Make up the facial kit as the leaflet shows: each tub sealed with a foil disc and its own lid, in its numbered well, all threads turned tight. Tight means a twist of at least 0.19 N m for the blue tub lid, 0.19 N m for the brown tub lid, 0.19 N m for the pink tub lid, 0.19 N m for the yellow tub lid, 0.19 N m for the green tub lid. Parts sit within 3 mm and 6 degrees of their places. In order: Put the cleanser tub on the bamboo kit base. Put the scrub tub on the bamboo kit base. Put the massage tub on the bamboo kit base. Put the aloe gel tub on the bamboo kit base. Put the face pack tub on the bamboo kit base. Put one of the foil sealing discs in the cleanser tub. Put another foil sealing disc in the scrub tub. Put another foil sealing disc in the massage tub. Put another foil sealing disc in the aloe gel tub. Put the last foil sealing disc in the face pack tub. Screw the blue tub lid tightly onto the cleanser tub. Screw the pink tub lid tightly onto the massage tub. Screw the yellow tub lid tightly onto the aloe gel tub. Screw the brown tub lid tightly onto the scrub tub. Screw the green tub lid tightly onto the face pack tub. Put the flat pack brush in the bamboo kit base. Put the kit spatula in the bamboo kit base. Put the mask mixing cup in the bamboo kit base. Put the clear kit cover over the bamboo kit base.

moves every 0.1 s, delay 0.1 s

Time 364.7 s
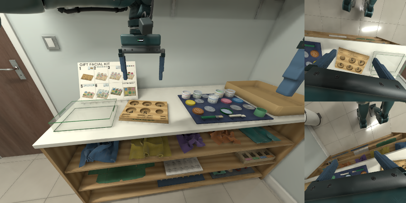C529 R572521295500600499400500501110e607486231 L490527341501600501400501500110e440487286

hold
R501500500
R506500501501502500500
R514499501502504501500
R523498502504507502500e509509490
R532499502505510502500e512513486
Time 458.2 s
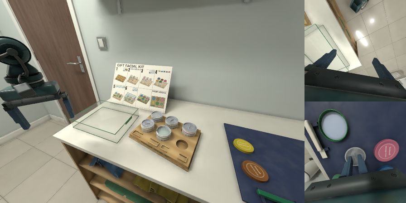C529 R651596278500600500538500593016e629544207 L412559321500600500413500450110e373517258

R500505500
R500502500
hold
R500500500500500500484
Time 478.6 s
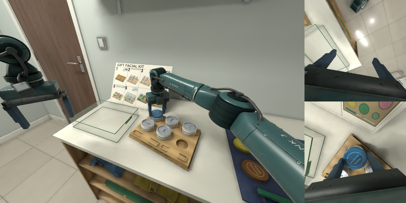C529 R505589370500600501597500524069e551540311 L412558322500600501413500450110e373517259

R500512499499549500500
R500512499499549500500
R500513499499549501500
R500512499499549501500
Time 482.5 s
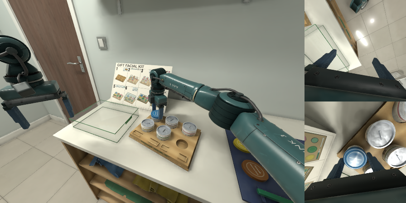C529 R505589370500600501535500406069e551540311 L412558322500600501413500450110e373517259

R500513500499540500500
R500513500499541500500
R500513500499539501500
R500512500499535501500
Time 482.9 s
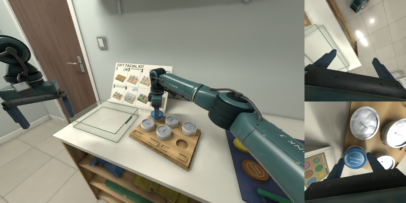C529 R505589370500600500482500402069e550540311 L412558322500600501413500450110e373517259

R500513500499531500500
R500513500499523500500
R500513500499513500500
hold
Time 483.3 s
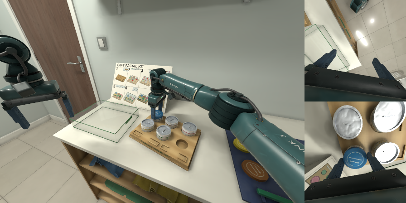C529 R505589370500600501448500415069e551540311 L412558322500600501413500450110e373517259

hold
R500507500
R500502500499501500510
R500501500499501500508
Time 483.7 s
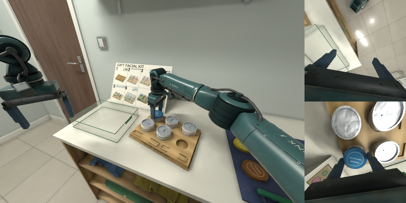C529 R505589370500600500446500416070e551540311 L412558322500600500413500450110e373517259

hold
hold
R500498500
R502489499
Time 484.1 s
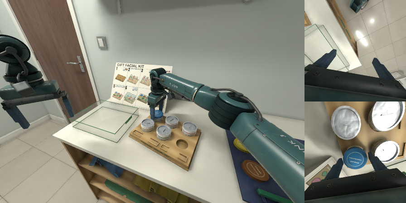C529 R505589370500600500446500416077e550540310 L412558321500600500413500450110e373517258

R506480497500499500504
R521478491500493500500
R537484484500485499500
R551492478500471499500
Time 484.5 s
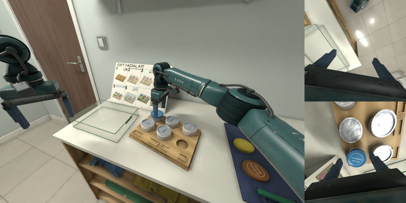C529 R511582367500600500452500413081e556537310 L412558321500600500413500450110e373517258

R556497475500458499500
R558500474500451500500
R556501475500450500500
R556501475499449499500
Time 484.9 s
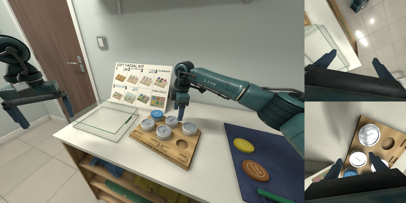C529 R533580357500600501508501400081e582538306 L412558321500600500413500450110e373517258

R556501475499449498500
R555501475499449498500
R555501475500449499500
R554501475500449499500
